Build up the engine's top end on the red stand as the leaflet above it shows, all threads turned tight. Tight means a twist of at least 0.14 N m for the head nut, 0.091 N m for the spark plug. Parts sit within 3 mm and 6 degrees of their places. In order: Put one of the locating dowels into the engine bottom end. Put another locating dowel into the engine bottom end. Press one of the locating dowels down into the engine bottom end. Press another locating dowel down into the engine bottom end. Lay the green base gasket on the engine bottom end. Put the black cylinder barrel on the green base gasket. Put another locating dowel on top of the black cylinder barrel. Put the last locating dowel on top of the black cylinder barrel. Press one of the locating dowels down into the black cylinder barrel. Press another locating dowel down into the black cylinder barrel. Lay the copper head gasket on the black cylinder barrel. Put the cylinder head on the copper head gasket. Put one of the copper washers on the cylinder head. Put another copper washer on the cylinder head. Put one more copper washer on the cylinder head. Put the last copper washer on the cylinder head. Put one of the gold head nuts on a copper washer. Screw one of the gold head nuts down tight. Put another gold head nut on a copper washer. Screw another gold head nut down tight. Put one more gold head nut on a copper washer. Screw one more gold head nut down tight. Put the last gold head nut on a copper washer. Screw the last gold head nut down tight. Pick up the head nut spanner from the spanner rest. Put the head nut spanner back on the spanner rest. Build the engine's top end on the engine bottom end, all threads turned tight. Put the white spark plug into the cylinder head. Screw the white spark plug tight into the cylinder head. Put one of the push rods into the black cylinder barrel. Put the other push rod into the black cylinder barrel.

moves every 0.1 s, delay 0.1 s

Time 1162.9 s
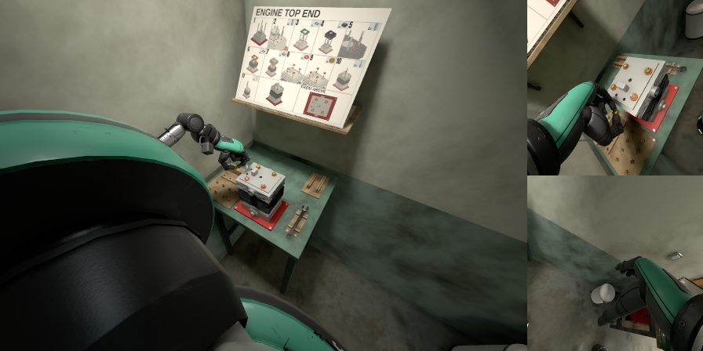C545 R644536223501600500568499573096t515488623i521606624m504606625r487607622l472604602e601550154 L474608365498600498408497460002t518466606i519442608m507455564r490459558l478459553e403574293 E543545

L510494494501518499500
L510496494501518500500
L510497494500518500500e501490514
L509497494500518500500
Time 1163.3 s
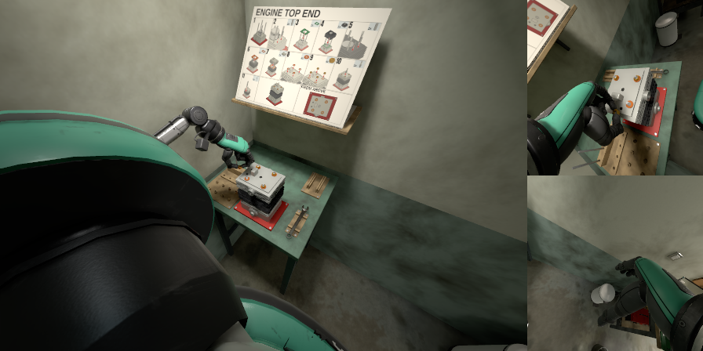C545 R644536223501600500568499573096t515488623i521606624m504606625r487607622l472604602e601550154 L478606362498600499401498484002t518466606i519442608m507455564r490459558l478459553e404572298 E543545

L509498493501518499500
L509499494501517499500
L508501494500515499500
L507506495500512500500
